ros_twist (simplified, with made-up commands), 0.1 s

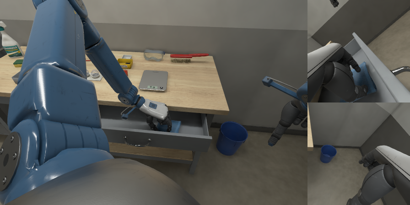R 699 83 1038, 0 0 -100, 100 0 0, 136, tips 21 -16 175, 30 148 177, 6 149 178, -18 150 173, -40 147 146. L 506 505 774, 18 -17 -97, -62 75 -24, 28, tips 21 -32 177, 22 -101 178, 9 -62 106, -14 -57 94, -30 -56 85. Camera 109 70 1497, 46 59 -67, 79 -62 0

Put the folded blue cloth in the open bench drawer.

right_twist: {linear: {x: 0.000, y: 0.000, z: 0.000}, angular: {x: 0.00, y: 0.00, z: 0.00}}
right_gripper: {position: 0.136}
right_thumb: {thumb_x: 0.000, thumb_y: 0.000, thumb_z: 0.000}
right_index: {index_x: 0.000, index_y: 0.000, index_z: 0.000}
right_middle: {middle_x: 0.000, middle_y: 0.000, middle_z: 0.000}
right_ring: {ring_x: 0.000, ring_y: 0.000, ring_z: 0.000}
right_little: {little_x: 0.000, little_y: 0.000, little_z: 0.000}
left_twist: {linear: {x: 0.013, y: -0.013, z: -0.003}, angular: {x: 0.00, y: 0.00, z: 0.00}}
left_gripper: {position: 0.028}
left_thumb: {thumb_x: 0.000, thumb_y: 0.000, thumb_z: 0.000}
left_index: {index_x: 0.000, index_y: 0.000, index_z: 0.000}
left_middle: {middle_x: 0.000, middle_y: 0.000, middle_z: 0.000}
left_ring: {ring_x: 0.000, ring_y: 0.000, ring_z: 0.000}
left_little: {little_x: 0.000, little_y: 0.000, little_z: 0.000}
